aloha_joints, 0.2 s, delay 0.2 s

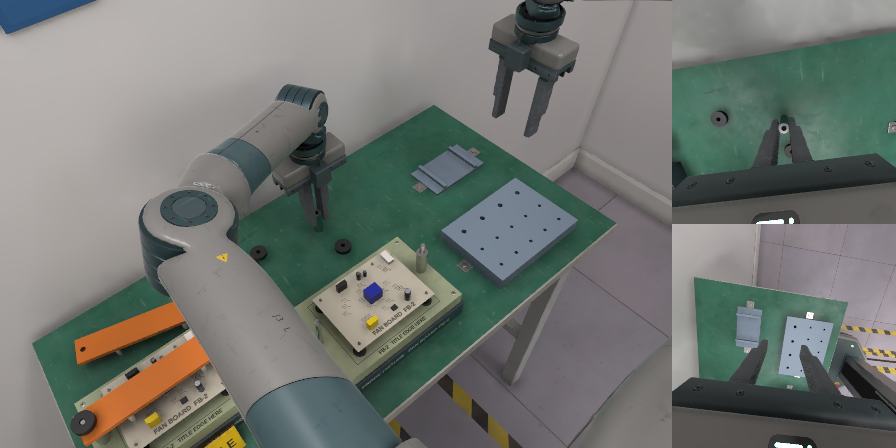R joints 106 57 -98 109 -80 92 -42, 562 -336 202, 0 0 -100, -100 -7 0, 60. L joints 92 7 -106 65 98 -77 61, 712 4 42, 0 0 -100, 6 -100 0, 17. Torso joints 659. Base. Camera 106 295 819, 56 -31 -77, -56 -83 -7
[1.599, 0.125, -1.845, 1.138, 1.705, -1.335, 1.057, 0.13, 1.858, 0.987, -1.713, 1.900, -1.393, 1.610, -0.736, 0.47, 0.659, 0.000, 0.000, 0.000]

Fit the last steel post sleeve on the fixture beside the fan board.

[1.653, 0.155, -1.840, 1.206, 1.733, -1.360, 1.087, 0.00, 1.858, 0.988, -1.713, 1.903, -1.394, 1.609, -0.735, 0.47, 0.659, 0.000, 0.000, 0.000]
